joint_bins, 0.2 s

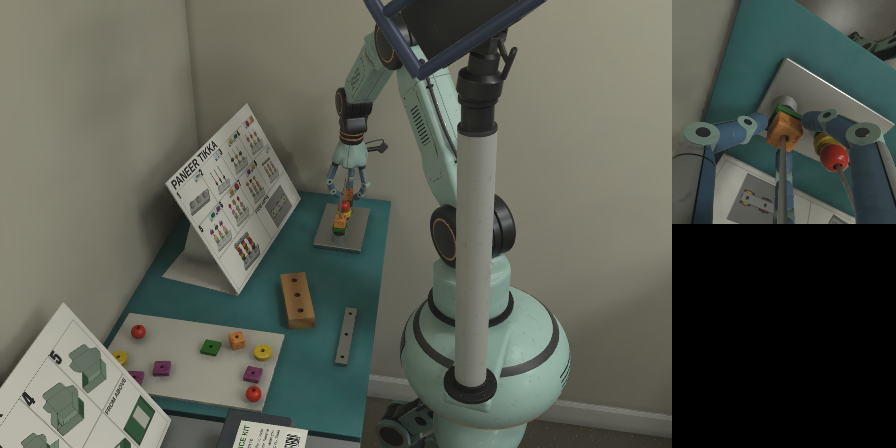R joints 43 30 104 9 40 -152, 347 -338 80, 0 0 -100, -23 97 0, 39, tips 0 -26 146, 24 14 146, -24 14 146. Torso joints 269. Base. Camera -152 996 978, 30 -76 -58, -92 -39 4

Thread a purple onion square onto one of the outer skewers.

128 128 128 128 128 128 73 128 128 128 128 128 128 128 128 128 128 128 128 128
